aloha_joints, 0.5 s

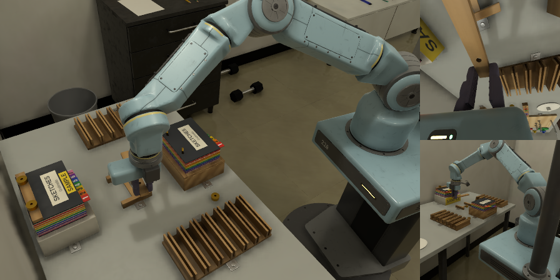R joints 22 60 36 74 -56 64 -91, 700 -35 865, 5 0 -100, -100 -7 -5, 19. Torso joints 518. Base. Camera 806 508 1507, -32 -67 -67, -92 39 5
[0.376, 1.051, 0.628, 1.286, -0.972, 1.126, -1.583, 0.26, 0.518, 0.000, 0.000, 0.000]

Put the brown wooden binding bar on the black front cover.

[0.631, 0.833, 0.704, 1.701, -0.945, 0.980, -1.630, 0.00, 0.518, 0.000, 0.000, 0.000]
